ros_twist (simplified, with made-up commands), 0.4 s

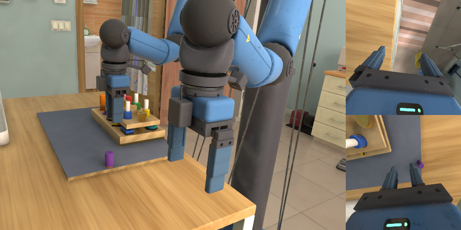R 479 -26 132, -1 0 -100, 1 100 0, 34. L 505 385 185, 0 0 -100, 0 100 0, 94. Base. Camera 761 705 409, -52 -79 -32, -85 53 7

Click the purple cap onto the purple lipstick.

right_twist: {linear: {x: 0.080, y: 0.133, z: -0.116}, angular: {x: -0.01, y: 0.01, z: 0.00}}
right_gripper: {position: 0.034}
left_twist: {linear: {x: 0.000, y: 0.000, z: 0.000}, angular: {x: 0.00, y: 0.00, z: 0.00}}
left_gripper: {position: 0.094}
cmd_vel: {linear: {x: 0.000, y: 0.000}, angular: {z: 0.000}}
